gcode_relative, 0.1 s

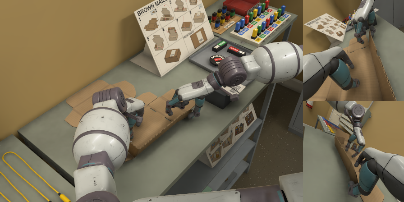R 659 -105 32, 21 22 -95, 67 68 31, 38, tips 22 18 143, 22 98 145, 8 54 93. L 750 50 23, 1 0 -100, -30 95 -1, 27, tips 22 -24 153, 22 -90 155, 9 -54 93. Base. Camera 141 670 952, 48 -56 -68, -76 -65 0

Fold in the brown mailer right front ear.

T1 G91 G1 X5.8 Y1.5 Z3.3 A1.0 B-0.6 C3.4 S38.2
T2 G91 G1 X0.0 Y0.0 Z0.0 A0.0 B0.0 C0.0 S26.6
T2 M100 (index) 0.1 -1.0 -0.4
